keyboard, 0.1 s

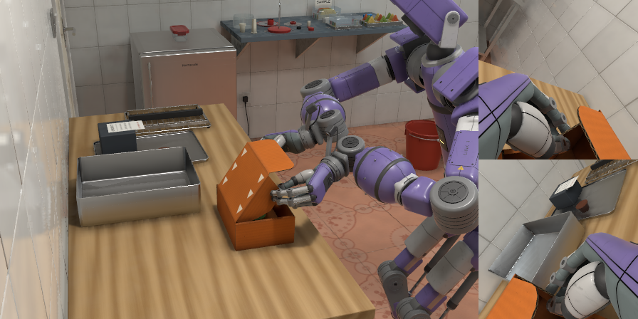R 36 619 1305, -70 37 -62, -59 20 78, 1, tips 15 38 124, 24 54 125, 7 54 125, -10 42 57. L 84 619 1127, -96 28 -1, -4 -11 99, 0, tips 15 -39 124, 24 -54 125, 7 -53 126, -10 -42 57. Base. Camera 752, 0 43 90, 100 0 0

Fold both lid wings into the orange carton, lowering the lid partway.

R> d3 f10 w2 k1 q1 j3 x1 L> d4 f10 w1 k1 q1 j3
